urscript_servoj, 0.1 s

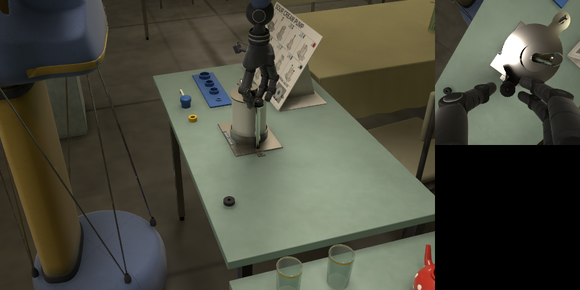R joints 101 47 -114 123 -73 -2 123, 615 -244 185, -1 0 -100, 75 66 0, 44, tips 0 -34 176, 15 33 178, -15 33 178. Torso joints 784. Base. Camera 336 -1520 876, 10 83 -55, 99 -14 -3
servoj([1.7714, 0.8210, -1.9930, 2.1501, -1.2672, -0.0299, 2.1441])
rq_move(181)
set_thumb([0.000, -0.034, 0.176])
set_index([0.015, 0.033, 0.178])
set_middle([-0.015, 0.033, 0.178])
set_torso([0.784])
set_base([0.000, 0.000, 0.0000])

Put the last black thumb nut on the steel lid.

servoj([1.7770, 0.8226, -1.9891, 2.1549, -1.2725, -0.0240, 2.1474])
rq_move(182)
set_base([0.000, 0.000, 0.0001])
